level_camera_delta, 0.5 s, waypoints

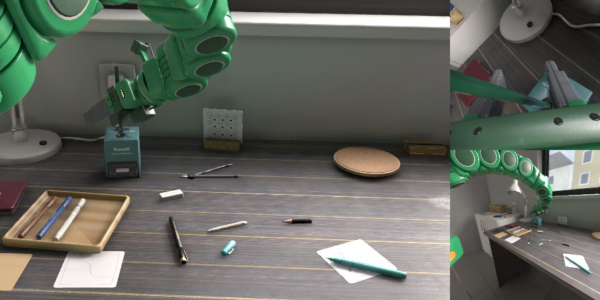R -234 368 975, -76 57 32, 54 27 80, 56. Camera 489, 1 41 91, 100 -1 0

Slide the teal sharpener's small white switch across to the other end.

R511502502500500500501
